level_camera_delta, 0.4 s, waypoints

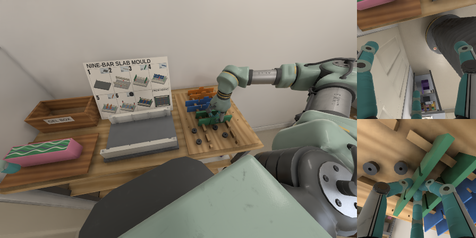R 198 489 414, 0 100 0, -18 0 98, 7, tips 0 -16 146, 7 7 143, -7 7 143. L -404 242 36, 0 100 0, 88 0 47, 142, tips 0 82 147, 71 -41 147, -71 -41 147. Base. Head -28 50. Camera 542, 0 77 64, 100 0 0

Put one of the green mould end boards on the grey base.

R501487500500500500493t500515493i495488494m505488494 L500500500 B500500500
